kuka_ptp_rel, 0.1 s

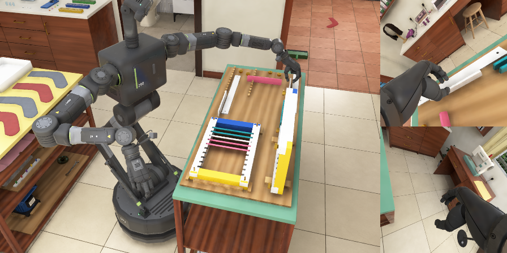R joints 62 77 -64 117 49 -73 66, 454 -389 141, 0 0 -100, 93 -37 0, 50, tips 15 14 124, 24 79 126, 6 80 126, -10 40 66, -21 39 59. L joints 73 72 -78 39 98 -45 -11, 479 739 100, 0 0 -100, -91 -42 0, 16, tips 15 -31 124, 24 -62 125, 6 -62 125, -10 -40 66, -22 -39 60. Torso joints 298. Base. Camera 1202 -941 1171, -52 58 -63, 76 65 -3

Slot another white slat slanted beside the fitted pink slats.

R: GRIP(50.1)
L: PTP_REL {A1 -1.62, A2 -0.80, A3 0.47, A4 -1.18, A5 1.20, A6 1.11, A7 -1.08}
L: GRIP(16.9)
